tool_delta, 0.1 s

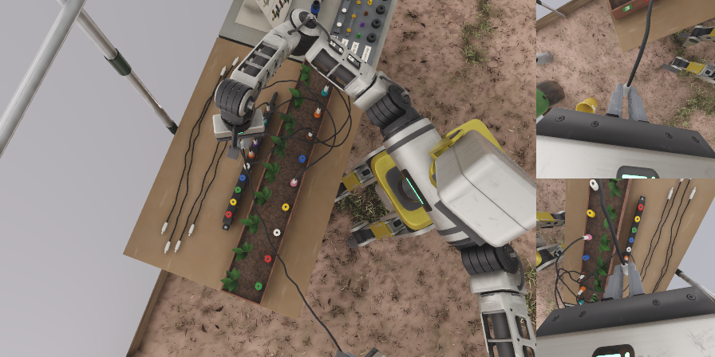R -66 767 249, 0 99 -13, -99 -2 -15, 11. L 182 775 -269, -15 99 1, 78 12 61, 11. Base. Camera 1135, 0 98 20, 100 0 0

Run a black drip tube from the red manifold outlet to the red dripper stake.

R500500500500500500490 L501500500500500500490 B500500517
